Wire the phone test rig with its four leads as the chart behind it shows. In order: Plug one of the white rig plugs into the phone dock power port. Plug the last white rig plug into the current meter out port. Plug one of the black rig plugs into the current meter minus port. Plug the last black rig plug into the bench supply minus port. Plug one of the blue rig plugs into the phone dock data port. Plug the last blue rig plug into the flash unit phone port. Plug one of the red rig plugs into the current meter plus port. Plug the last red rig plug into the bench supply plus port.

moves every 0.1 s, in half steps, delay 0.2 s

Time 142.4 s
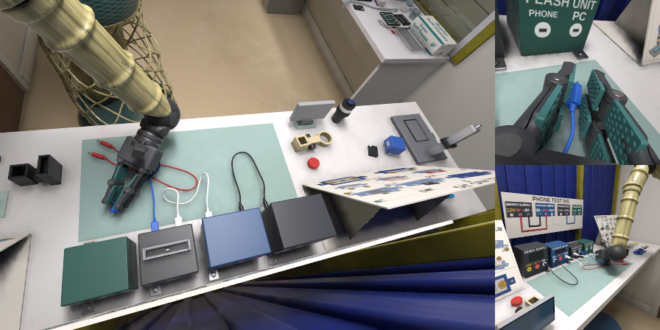C561 R451647295464537414408500538017e419518334

R498498503502500501514
R495498504
hold
hold
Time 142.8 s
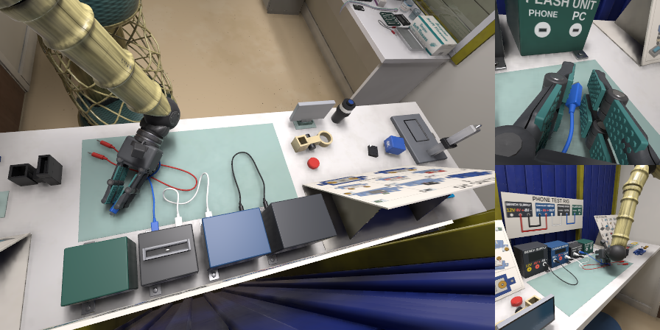C561 R450647295464537414408500538025e419518334

hold
R497500498504504498500
R492502498507506495500
R494502499506504497500
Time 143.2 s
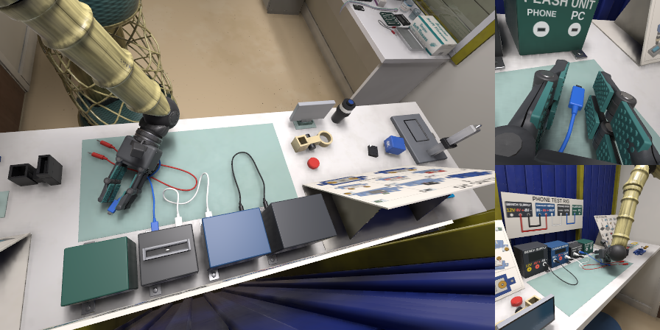C561 R450647295464538415408500539031e419518334

hold
hold
R500502500500500500490
R500502500500500500490
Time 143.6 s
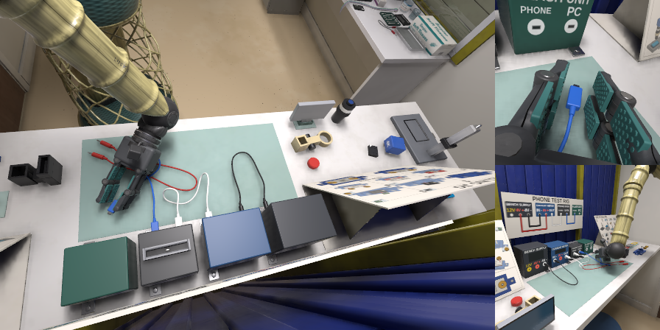C561 R449647295463542417409500541031e416517332

R500502500500500500490
R500502500500500500479
hold
hold
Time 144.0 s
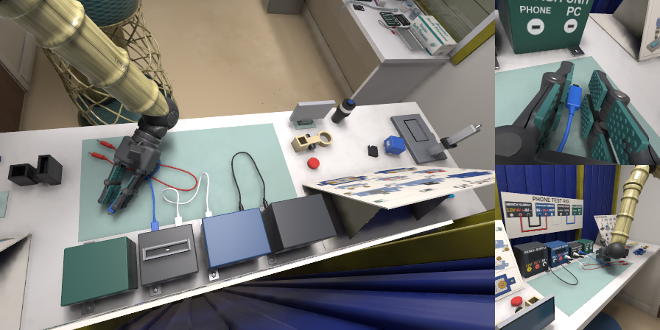C561 R449647295462541417409500541018e416517332

hold
hold
R500478496504498498500e476482498
R501456491506494497500e453460498
R501450491515486495500e428448497
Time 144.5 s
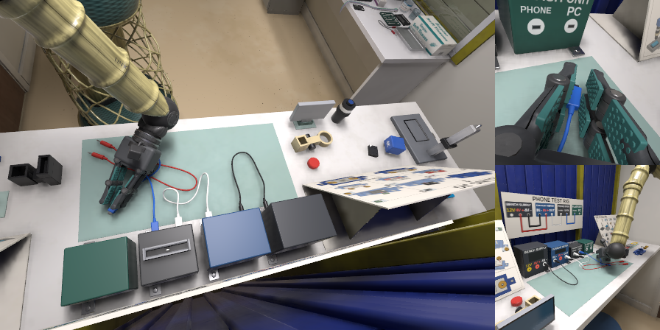C561 R449647295463542417409500541015e416517332

R501458491523480493500e407448492
R500460488526476492500e396450492
R501458487523472493500e395456494
R505452484516468496500e402458501
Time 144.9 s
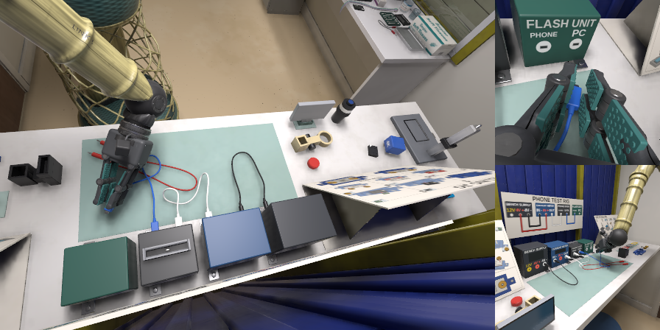C561 R449637292474554420405499530015e401507331

R510452483508466498500e419468504
R516468477496468500500e449484500
R518492473486468501500e482502494
R516512477478470499500e505518487
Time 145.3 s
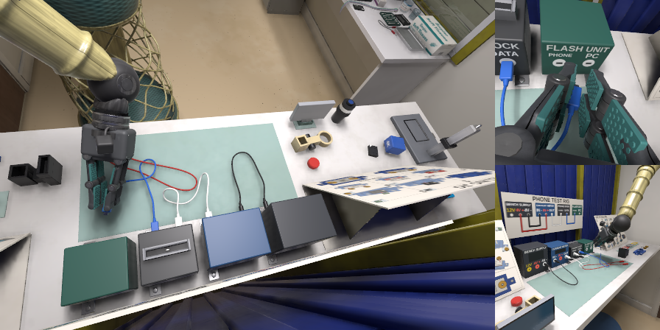C561 R451628288495562422400500507015e381498331

R510526487474474497500e518532481
R505534496473476496500e526542476
R503534499471478495500e530548473
R502538497478486494500e529548475
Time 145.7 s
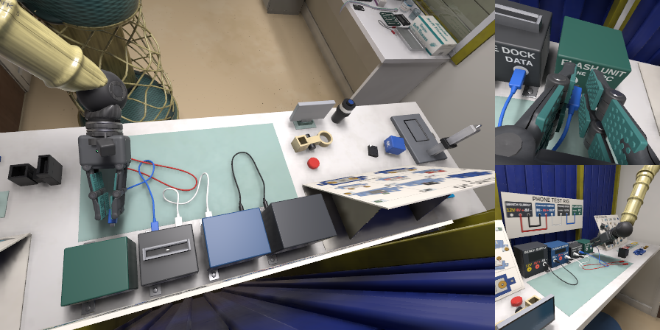C561 R454631284512549413401499486015e380501329

R502540497489492496500e524542479
R501524498e513526489
R500508500
hold
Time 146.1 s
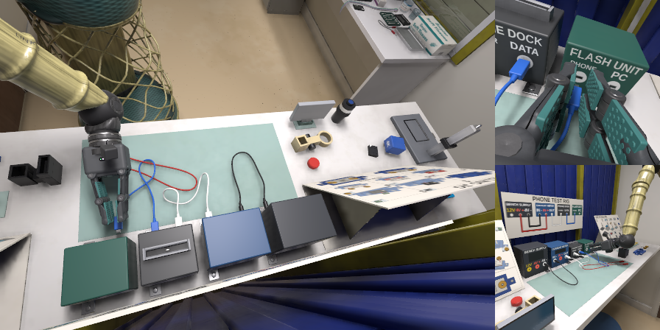C561 R454639283522536410403500476015e386511324

hold
R499498490499500502500
R498498483496498502500
R501498482
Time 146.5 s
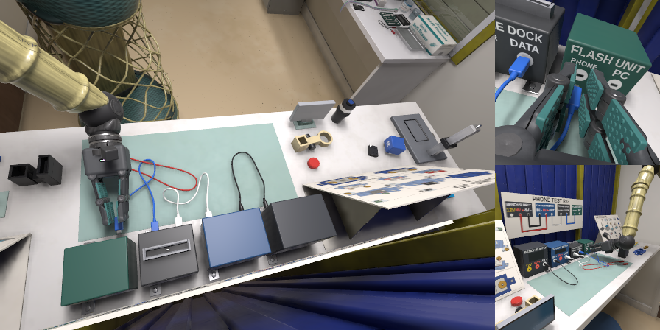C561 R454639283522536410403500476015e386512323

R502498485
R503498488
R503498490
R503500490
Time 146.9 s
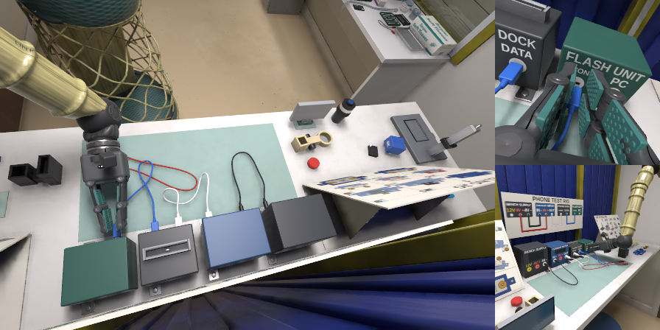C561 R454639279523535409403498475015e386512323

R503500490
R502500492
R502500492
hold
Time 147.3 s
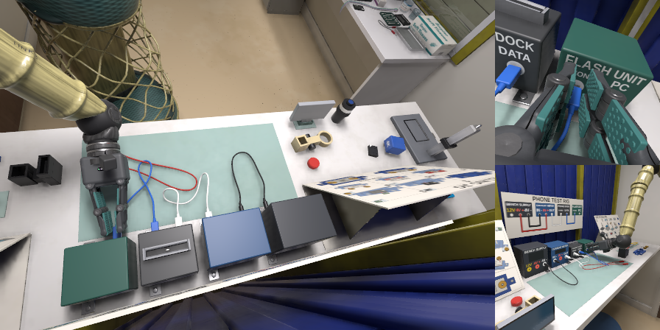C561 R454639278523536409403498475015e386512323

hold
R504500486
R505500480
R504500481
hold
R502500497
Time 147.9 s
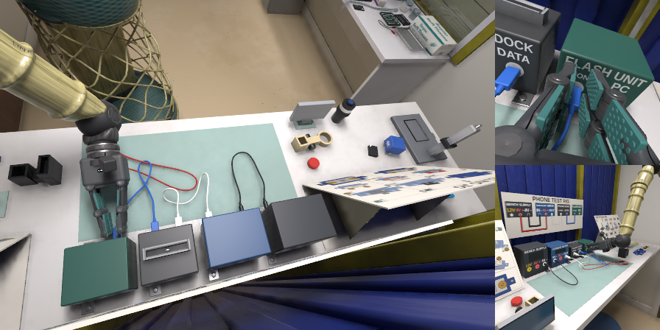C561 R455639276523536410403498475015e386512323

R500500504e499504497
Re498504496
hold
R500498504
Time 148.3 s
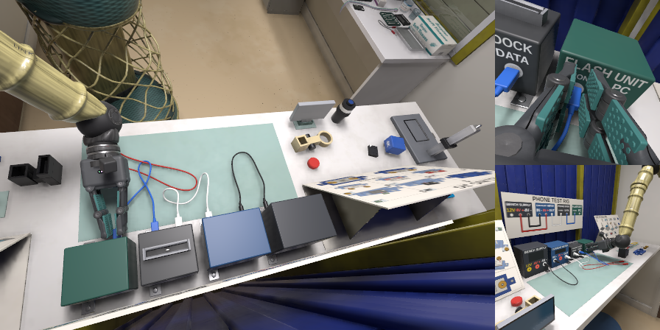C561 R455639276523535409403498475015e386512323

hold
R500498504502500501516
hold
hold
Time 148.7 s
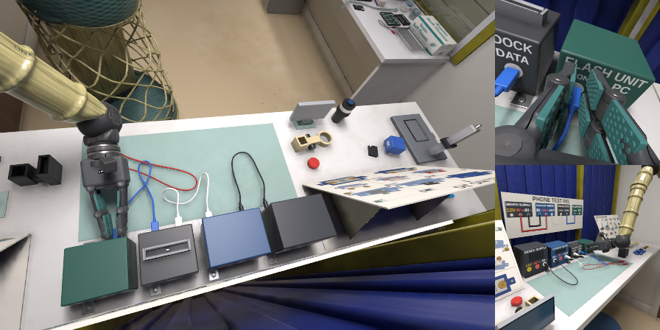C561 R455639276523535409403498475015e386512323

hold
hold
hold
hold
hold
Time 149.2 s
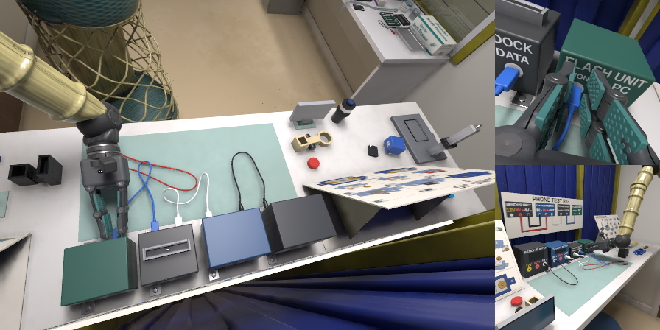C561 R455639277523536409403498475025e385512323

R499496502
R496474514
R495452525500504500500
R495454525508514502500e489460523
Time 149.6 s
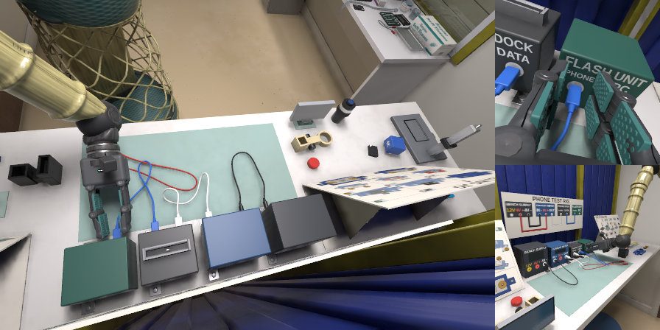C561 R454639277523536409403498475031e385512323

R496470519517524503500e495468520
R495482513520530502500e505472519
R494484515520532502500e506478517
R492486518520532502500e504482514
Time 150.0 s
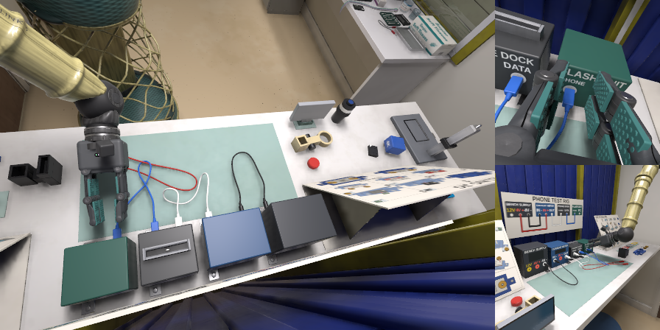C561 R453630282514541410401499484031e383504328

R491488520521532500500e501486510
R491492520519532499500e499492506
R490494522517530498500
R488496521516532496500
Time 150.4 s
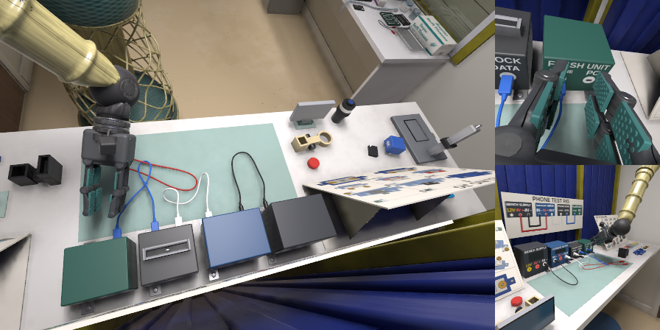C561 R451627285493554416400499508031e383499331

R487496522516534496500
R486498524516534496500e492506493
R486500524515532495500e489508491
R483502525513532494500e491508492
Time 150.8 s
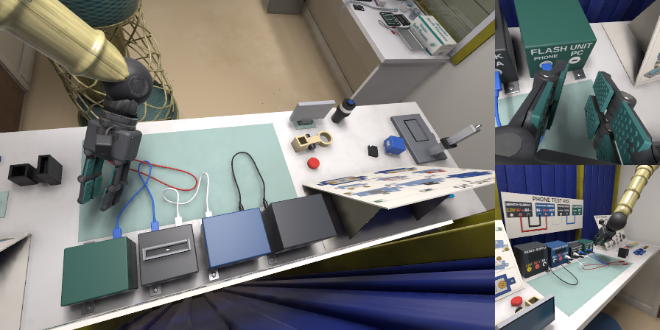C561 R449626290476565428405499531031e383499331

R484500528510534494500e493508492
R484500528509536496500
R484500528507536495500
R484500528506536494500
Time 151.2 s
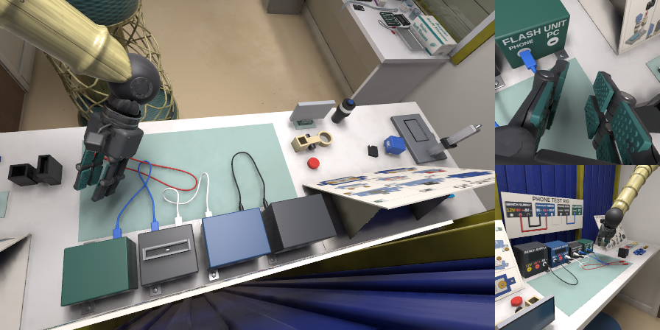C561 R445626296463573442416500554031e381500330

R483500529505536496500e494508494
R482500531504536498500e497508494
R484502532501536498500e502506497
R485500533500536500500
